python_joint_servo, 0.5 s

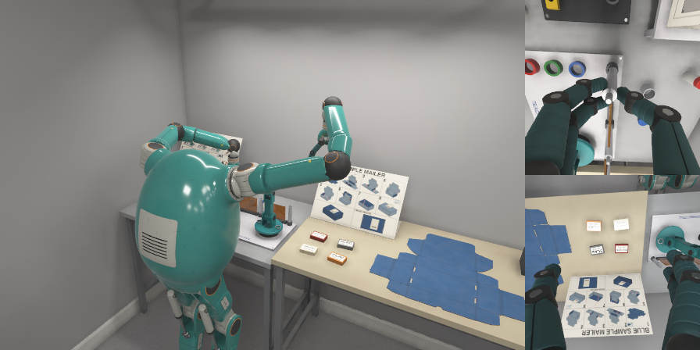R joints 108 110 -66 109 119 -113 -60, 306 -426 447, -1 1 -100, 0 100 1, 126, tips 0 -75 146, 12 74 147, -12 74 147. L joints 93 51 -88 90 -86 74 58, 498 151 134, -1 1 -100, 100 0 -1, 6, tips 0 12 145, 12 -14 146, -12 -8 146. Torso joints 477. Base. Camera -992 -867 985, 80 45 -40, 49 -87 1
right.servo_j([1.881, 1.911, -1.151, 1.897, 2.075, -1.978, -1.045])
right.gripper.move(0.126)
right.move_thumb(0.000, -0.075, 0.146)
right.move_index(0.012, 0.074, 0.147)
right.move_middle(-0.012, 0.074, 0.147)
left.servo_j([1.625, 0.883, -1.543, 1.578, -1.504, 1.298, 1.018])
left.gripper.move(0.006)
left.move_thumb(0.000, 0.012, 0.145)
left.move_index(0.012, -0.014, 0.146)
left.move_middle(-0.012, -0.008, 0.146)
torso.move(0.477)
base.move(0.000, 0.000, 0.000)

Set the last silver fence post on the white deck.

right.servo_j([1.881, 1.911, -1.151, 1.898, 2.075, -1.978, -1.044])
left.servo_j([1.623, 0.839, -1.545, 1.509, -1.472, 1.334, 0.985])
left.gripper.move(0.000)
left.move_thumb(0.000, 0.002, 0.140)
left.move_index(0.012, -0.003, 0.142)
left.move_middle(-0.012, -0.002, 0.143)
